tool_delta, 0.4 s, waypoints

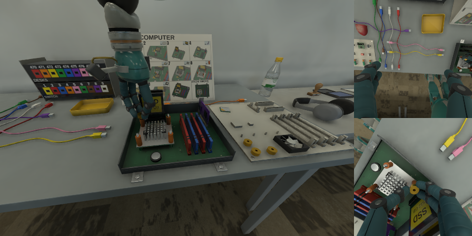R -98 161 276, 1 100 1, -77 0 63, 12, tips 0 -14 146, 12 14 146, -12 14 147. L -425 -77 258, -1 100 0, 99 1 14, 126, tips 0 75 145, 12 -74 147, -12 -74 147. Base. Head -8 33. Camera 236, 0 54 84, 100 0 0

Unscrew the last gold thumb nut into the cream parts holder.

R499500501500500438488t500515493i500489496m500489496 L500500501 B500500500 E502498
